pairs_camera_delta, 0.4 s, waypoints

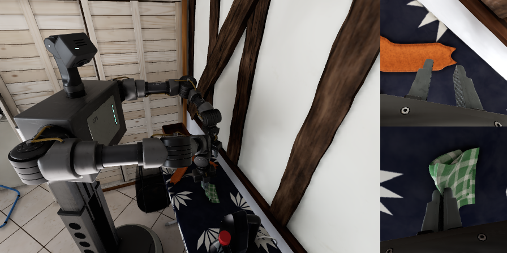R 78 310 971, 10 83 55, 96 -23 16, 3. L 141 168 1135, 16 73 66, 73 36 -58, 30. Base. Camera 1760, 1 -85 -53

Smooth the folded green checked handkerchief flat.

R: position x=-50 y=+33 z=+3 rotation rx=+1.8 ry=+3.1 rz=-4.9 grip=-2 | L: position x=+0 y=+0 z=+0 | base forward=+0 left=+0 turn_left=+0.0
